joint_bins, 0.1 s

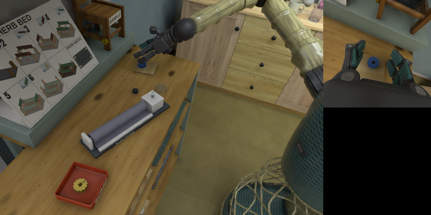R joints 138 72 42 120 54 59 73, 765 -457 77, 74 -18 -65, -24 -97 0, 69. Torso joints 468. Camera 710 479 686, -4 -70 -71, -100 -1 8

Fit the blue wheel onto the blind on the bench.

127 127 128 128 126 130 133 158 128
